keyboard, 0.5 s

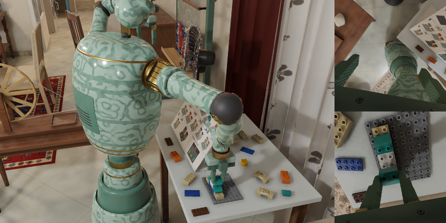R 195 852 963, -1 100 0, 97 1 22, 31. L -110 444 1557, 0 100 1, 65 1 -76, 110. Base. Camera 932, -1 49 87, 100 1 0

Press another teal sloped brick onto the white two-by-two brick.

R> a3 f10 w6 x31
